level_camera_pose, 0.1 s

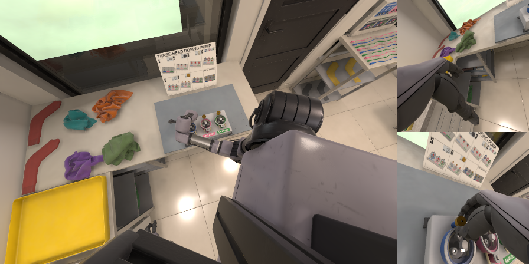R -62 821 353, 0 100 -1, 29 1 96, 19, tips 14 29 124, 22 65 125, 5 62 124, -12 43 56, -28 40 51. L -163 710 -250, 0 100 -1, 78 0 -63, 96, tips 15 12 123, 26 -105 124, 5 -106 125, -16 -106 122, -40 -102 103. Base. Camera 1732, 0 95 31, 100 0 0
R485705338500600499529501596019t500500500i500500500m500500500r500500500l500500500 L459677188500600499578500437096t500500500i500500500m500500500r500500500l500500500 B500500500

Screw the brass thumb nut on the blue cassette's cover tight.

R484705339500600500570500571005t501502499 L459677188500600500578500437096
